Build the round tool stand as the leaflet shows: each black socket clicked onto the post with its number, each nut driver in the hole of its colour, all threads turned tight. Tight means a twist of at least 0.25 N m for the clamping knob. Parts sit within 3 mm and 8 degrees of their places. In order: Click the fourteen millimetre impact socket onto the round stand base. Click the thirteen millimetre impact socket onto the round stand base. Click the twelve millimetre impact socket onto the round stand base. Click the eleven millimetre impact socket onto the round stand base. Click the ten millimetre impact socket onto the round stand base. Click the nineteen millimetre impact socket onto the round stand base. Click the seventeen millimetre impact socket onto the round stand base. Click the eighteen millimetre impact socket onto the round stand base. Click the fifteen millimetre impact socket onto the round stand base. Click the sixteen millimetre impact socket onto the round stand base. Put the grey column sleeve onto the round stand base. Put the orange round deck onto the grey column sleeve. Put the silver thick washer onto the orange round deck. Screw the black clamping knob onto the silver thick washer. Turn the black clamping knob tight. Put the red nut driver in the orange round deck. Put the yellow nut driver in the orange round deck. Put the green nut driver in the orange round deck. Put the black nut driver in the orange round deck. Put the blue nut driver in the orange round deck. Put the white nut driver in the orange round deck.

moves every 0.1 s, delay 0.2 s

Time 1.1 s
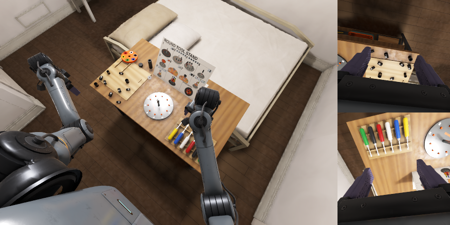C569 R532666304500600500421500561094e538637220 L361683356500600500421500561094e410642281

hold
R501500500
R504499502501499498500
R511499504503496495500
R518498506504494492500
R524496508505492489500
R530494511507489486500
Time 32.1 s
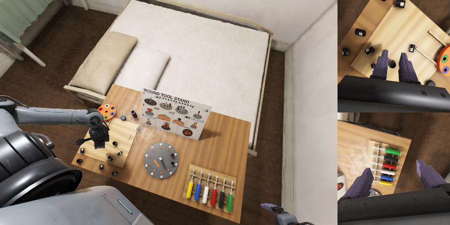C568 R599676205500600500513500401094e605572140 L394720292458591493484500599026e367607290

L486535528499503508500
L493532517500502505500
L498526509500501503500
L499517503
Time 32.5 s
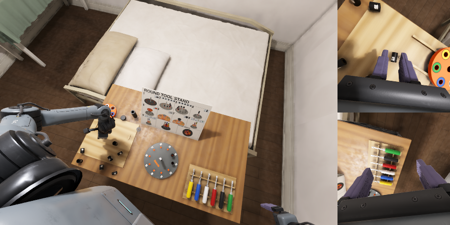C568 R599676205500600500513500401094e605572140 L388734305447585493488500599026e376620290

hold
hold
hold
hold
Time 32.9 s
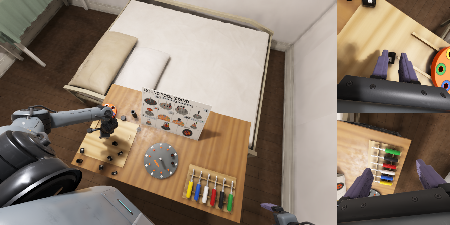C569 R599676205500600500513500401094e605572140 L387738305446584493489500599026e379622289

L501510500501501500500
L501519499
L501522498
L500520500500501500474
L500512501
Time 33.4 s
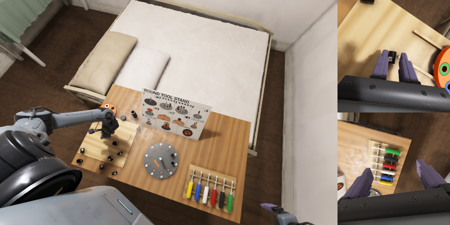C568 R599676205500600500513500401094e605572140 L388744305446584494489500599026e382626288

hold
hold
hold
hold
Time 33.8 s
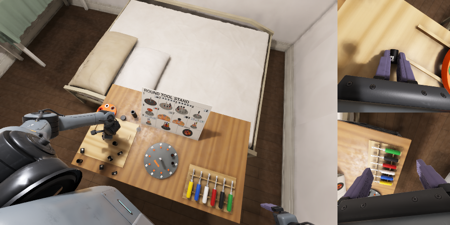C568 R599676205500600500513500401094e605572140 L388748305446584495490499600018e384627288

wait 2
L500492499500499500500
L501484497499499499500
L505480492500498497500
L513480484501497493500
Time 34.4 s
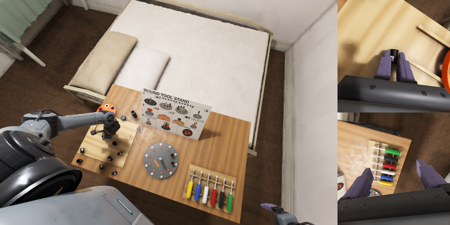C568 R599676205500600500513500401094e605572140 L388745305446584495490499599017e381625288

L525485472501495487500
L535490464502493483500
L541493460503493481500
L544495462504493479500
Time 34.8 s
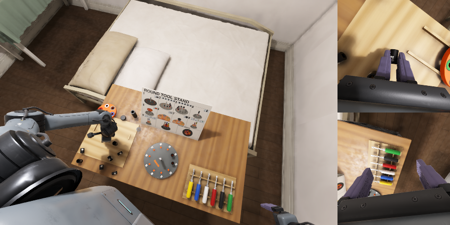C568 R599676205500600500513500401094e605572140 L396738296459591493484500599017e372618286

L544497465505492479500
L543497469505492481500
L543498471505493481500
L544498473506494481500
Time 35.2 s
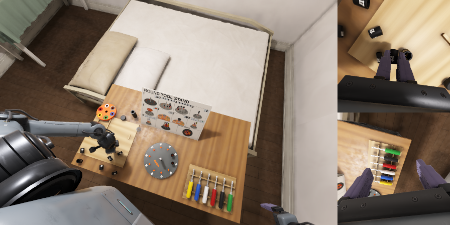C569 R599676205500600500513500401094e605572140 L415736280488599496473500596017e366612281

L545499474507493482500
L547499475508493482500
L549499477508493481500
L551499478509492480500e511523466
